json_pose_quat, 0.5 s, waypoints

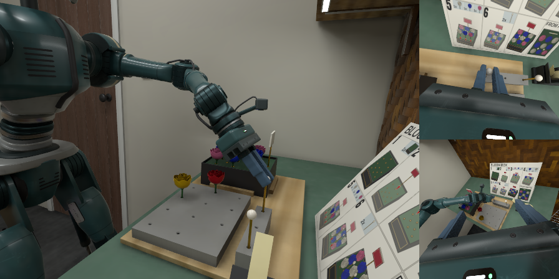R 397 -232 492, 69 52 -50, 54 -83 -12, 110. L 664 -4 137, 66 -12 -74, -18 -98 0, 15. Base. Camera 689 -475 322, -30 93 -23, 95 32 4
{"right": {"position": [0.397, -0.232, 0.492], "rotation": [0.193, -0.838, -0.215, -0.463], "gripper": 0.110}, "left": {"position": [0.664, -0.004, 0.137], "rotation": [0.033, 0.929, -0.084, 0.359], "gripper": 0.015}, "base": [0.000, 0.000, 0.000]}

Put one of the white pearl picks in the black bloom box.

{"left": {"position": [0.659, 0.012, 0.283], "rotation": [0.031, 0.929, -0.079, 0.359], "gripper": 0.012}}
